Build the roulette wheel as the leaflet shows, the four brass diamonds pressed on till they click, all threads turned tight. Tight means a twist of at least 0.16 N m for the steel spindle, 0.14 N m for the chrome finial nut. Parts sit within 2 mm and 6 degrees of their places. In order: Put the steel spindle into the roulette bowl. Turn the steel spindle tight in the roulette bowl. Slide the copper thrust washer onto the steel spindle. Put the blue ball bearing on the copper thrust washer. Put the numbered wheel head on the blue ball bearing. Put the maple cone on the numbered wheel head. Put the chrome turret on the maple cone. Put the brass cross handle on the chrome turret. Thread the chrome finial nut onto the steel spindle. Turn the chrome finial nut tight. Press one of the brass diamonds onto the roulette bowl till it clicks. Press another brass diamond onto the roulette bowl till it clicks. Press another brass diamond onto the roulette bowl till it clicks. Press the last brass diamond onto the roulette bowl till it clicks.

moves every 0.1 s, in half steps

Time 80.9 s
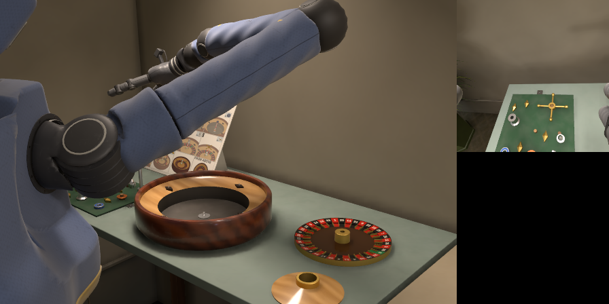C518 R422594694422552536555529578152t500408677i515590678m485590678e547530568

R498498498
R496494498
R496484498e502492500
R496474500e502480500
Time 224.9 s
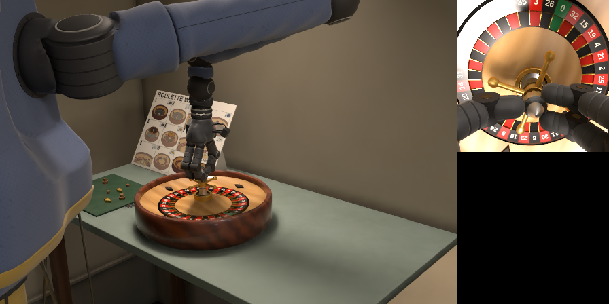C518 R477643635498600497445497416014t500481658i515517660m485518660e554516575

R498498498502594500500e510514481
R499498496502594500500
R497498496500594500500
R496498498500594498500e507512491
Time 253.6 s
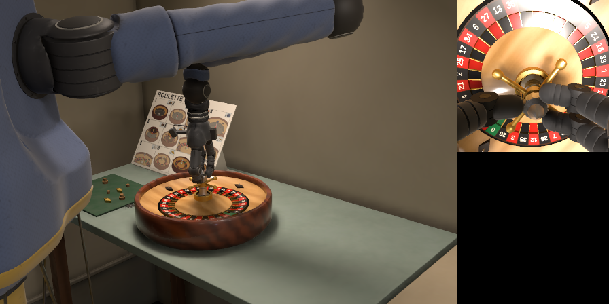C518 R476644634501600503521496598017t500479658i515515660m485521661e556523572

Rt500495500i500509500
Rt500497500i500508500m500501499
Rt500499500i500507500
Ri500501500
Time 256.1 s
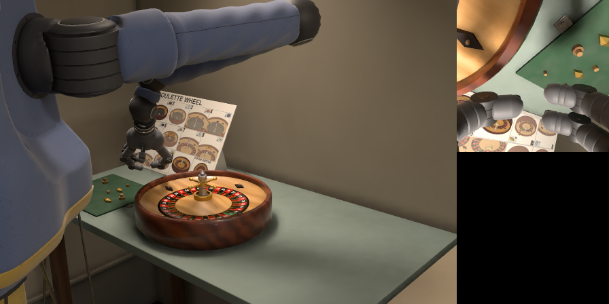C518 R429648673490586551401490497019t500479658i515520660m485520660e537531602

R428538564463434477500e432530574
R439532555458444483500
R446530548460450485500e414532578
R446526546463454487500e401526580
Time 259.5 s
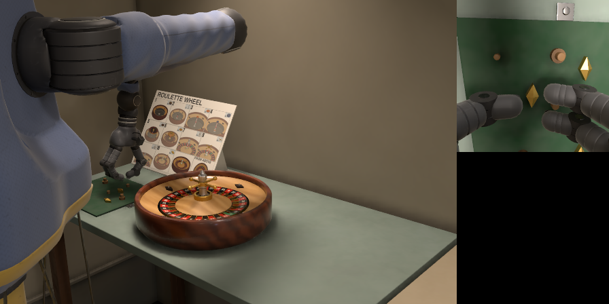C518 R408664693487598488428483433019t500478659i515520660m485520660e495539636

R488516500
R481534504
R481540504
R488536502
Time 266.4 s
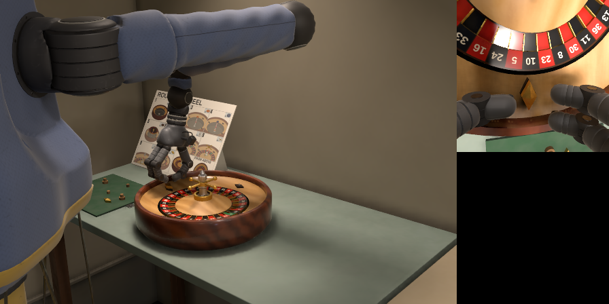C518 R448655662482597482432475431033t500472658i515527660m485527660e535534605

R475486475484500514500
R475498477486500512500
R482508484491500509500
R491514493
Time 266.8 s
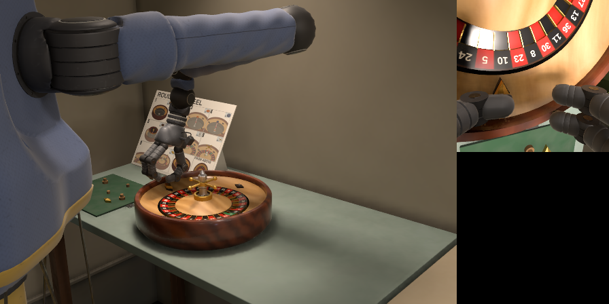C518 R443654657472592471436460435036t500470658i515528660m485529660e535537605

R497516496
R497522496
R497526496t500498503
R495530493t500496505
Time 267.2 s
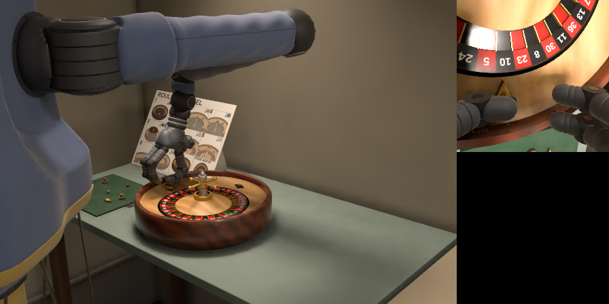C518 R444656657472592472435461435031t500474653i515528660m485529660e535538605

R493532493t500494507
R491530491t500491510
Rt500489512
R489526489t500486514
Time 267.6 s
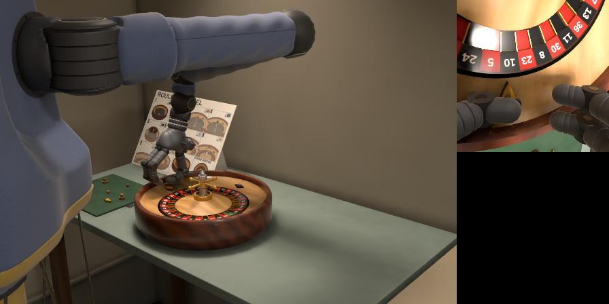C518 R444658658473592473435462434028t500478650i515528660m485529660e535539605

Rt500484515
Rt500482516
Rt500480516
R489512489t500494510i500495500m500495500
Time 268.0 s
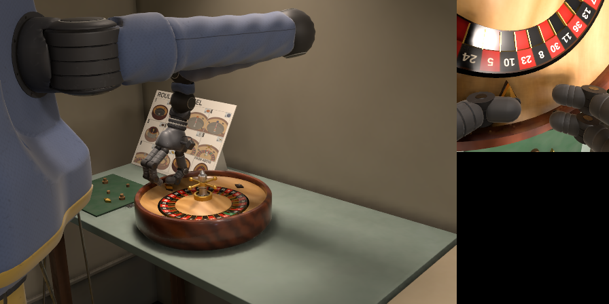C518 R444657658473593474435462434029t500477653i515528660m485528660e535539605

R489486489t500496507
R478466495508498503500t500499504m500495499
R459454507536496499500t500503501i500495500m500495500
R441456519559496497500t500504500m500496500e531464464
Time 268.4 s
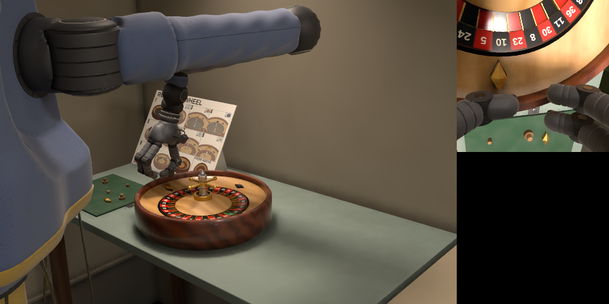C518 R440651659474595484436471429026t500474659i515523660m485523660e538536602

R428478527569498499500t500504500e515450480
R417498534570500503500t500504498i500497499m500496499e503460494
R406508543566500506500t500502500i500500501m500499500e493510511
R402514546556500507500t500503498i500496499m500496498e485554522
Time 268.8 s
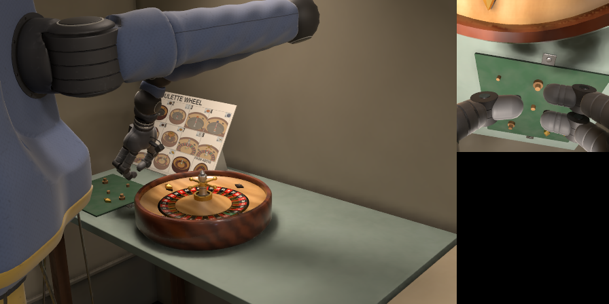C518 R419650669473590535437511424018t500479658i515520660m485519660e537529602

R403518550537500507500t500500501i500501500m500501500e469562538
R403518550522500505500i500501500e442536559
R401518552512502501500e420516577
R401520552502502498500t500499500e407510583
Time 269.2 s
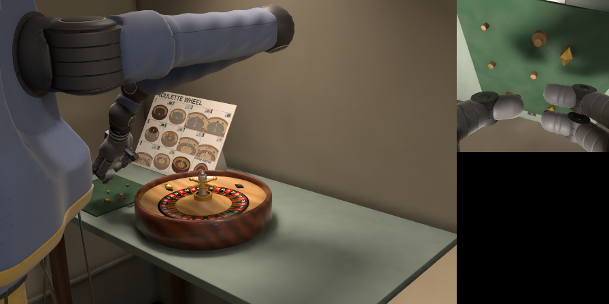C518 R399655681472584547436520426018t500479659i515520660m485519660e523537616

R411518547483502494500e393496583
R426514541465502490500e383482582
R435512538459502487500
R441514535458502485500
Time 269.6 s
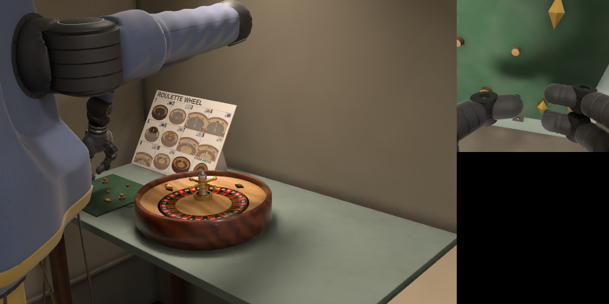C518 R383659689479595525436506423019t500478659i515520660m485520660e498534634

R443510535458500483500
R443514533458500483500e356494559
R444514529464500485500
R446514530473500489500
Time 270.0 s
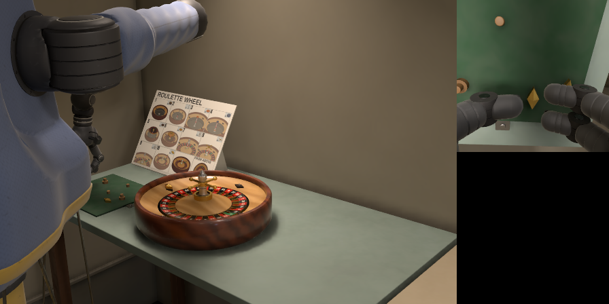C518 R371663696490599495436490424019t500478659i515520660m485520660e468533646

R457514523485500492500
R476506511495500495500
hold
hold
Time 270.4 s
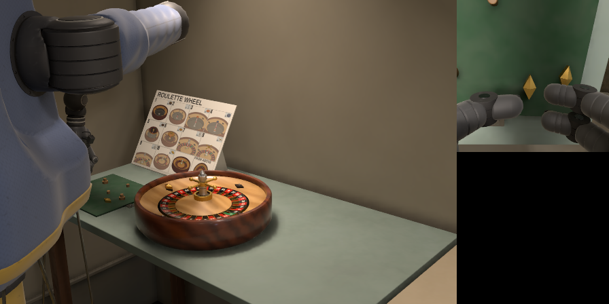C518 R367664699492599490436488424019t500478659i515520660m485520660e456535649

hold
hold
hold
hold
R498500500
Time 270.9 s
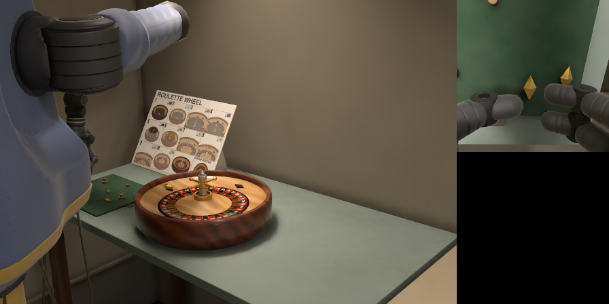C518 R367664699493599491436488424019t500478659i515520660m485520660e456535649

hold
hold
hold
R499524496
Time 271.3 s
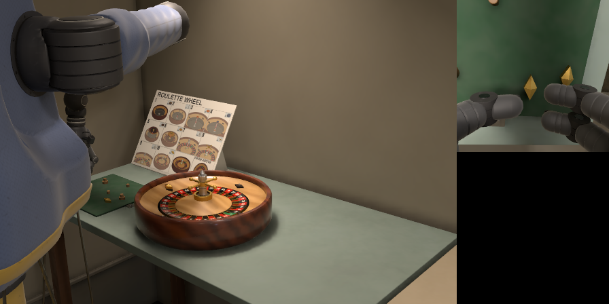C518 R367665699492599491436488424019t500478659i515520660m485520660e456535649

R499550496
R498552498
R498536500
R498518498
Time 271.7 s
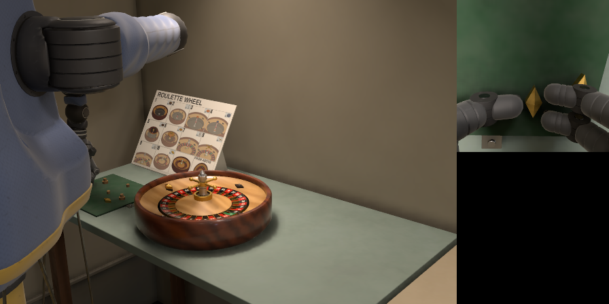C518 R367675698493599490436488424019t500478659i515520660m485520660e454542649

hold
hold
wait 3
Rt500505500i500495500m500495500
hold
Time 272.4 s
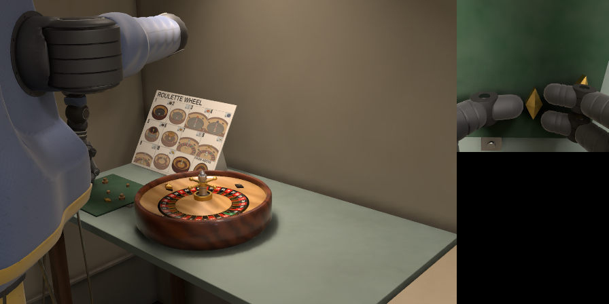C518 R367675698492599491436488424017t500479658i515519660m485519660e454543649

Rt500505500
Rt500503500i500495500m500495500
Rt500503500i500495500m500495500
Rt500503500i500495500m500499500
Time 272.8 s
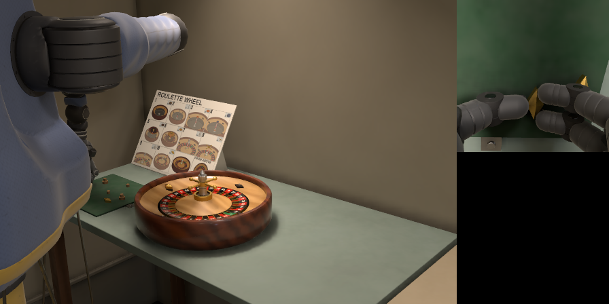C518 R367675698492599491436488424007t500484659i515514660m485514660e454543649

Rt500499500i500500499
Rt500501498i500499498m500498498
Rm500498499
Rt500502499i500498499
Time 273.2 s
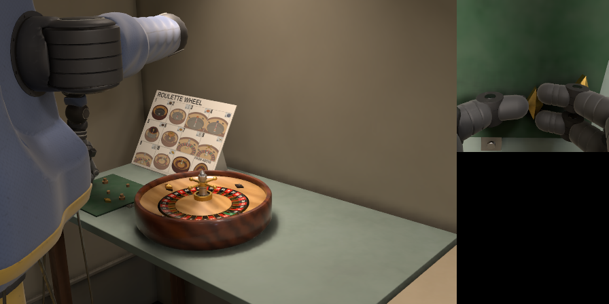C518 R367675698492599491436488424007t500484658i515513660m485514660e454543649

Ri500498500
Rm500498499
hold
hold
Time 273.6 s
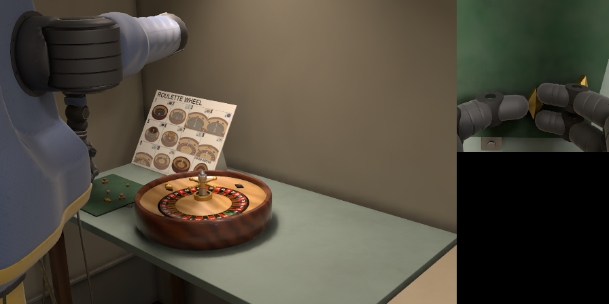C518 R367675698492599491436488424007t500484658i515513660m485514660e454543649

R501480494
R510462485
R531452464498502502500
R552452442
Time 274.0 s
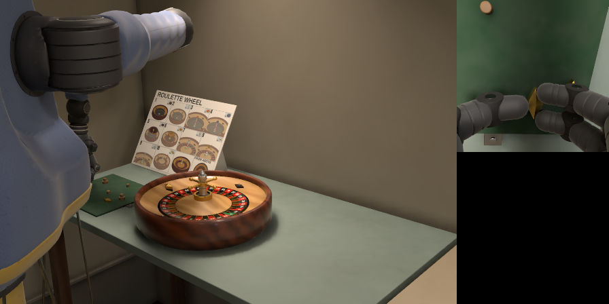C518 R371669695492599490435488425007t500484658i515513660m485514660e461539648

R566456426496502503500i500498499m500497499
R570458420496502503500t500502499e601474468
R573460418496502503500i500497498
R571462416t500503499
